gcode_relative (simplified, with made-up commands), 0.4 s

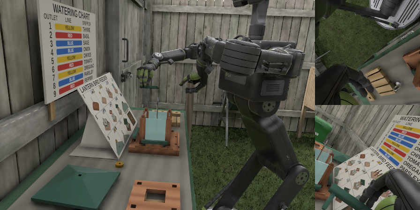R 434 -304 1035, 25 41 -88, 62 62 47, 9, tips 15 34 124, 23 58 125, 6 58 125, -11 42 56, -22 41 51. L 310 -54 1072, 61 -58 -55, 75 19 63, 30, tips 15 -24 124, 24 -69 125, 6 -70 125, -10 -40 66, -21 -40 59. Base. Camera 722 936 1271, -27 -93 -26, -96 27 4

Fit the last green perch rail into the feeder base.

T1 G91 G1 X-20.0 Y37.4 Z-0.4 A1.7 B-3.0 C15.9 S0.0
T1 M100 (thumb) -1.8 -0.1 1.1
T1 M100 (middle) 0.6 1.5 1.2
T2 G91 G1 X-0.6 Y-21.4 Z-10.3 A0.0 B-10.2 C-12.3 S30.4
